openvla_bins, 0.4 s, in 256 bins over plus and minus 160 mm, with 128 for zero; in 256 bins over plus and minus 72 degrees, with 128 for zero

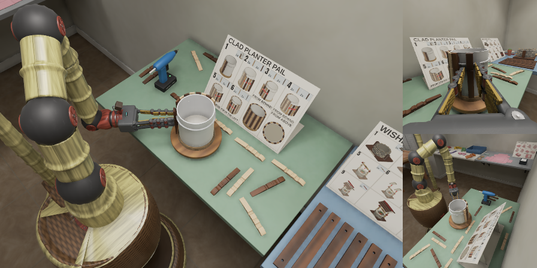R -120 -62 1062, 100 -3 2, 4 83 -55, 28. Base. Camera 1001, 0 -55 -83

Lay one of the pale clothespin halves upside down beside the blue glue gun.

100 129 127 128 128 128 53 128 128 128
